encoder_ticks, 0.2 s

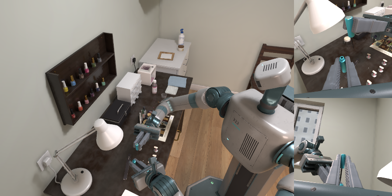R joints 13 50 -19 132 -144 2 22, 570 -180 374, 65 67 36, 72 -70 0, 13. L joints 65 19 -60 104 -101 54 -9, 601 -162 280, 12 -87 -48, -99 -14 1, 15. Torso joints 668. Camera 788 361 1094, -34 -71 -62, -90 44 0
2194,2621,1834,3552,415,2070,2293,13,2789,2264,1369,3231,897,2667,1951,15,668

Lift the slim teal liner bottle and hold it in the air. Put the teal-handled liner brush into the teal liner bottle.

2216,2576,1801,3508,400,2019,2271,10,2788,2264,1369,3231,898,2666,1951,9,668
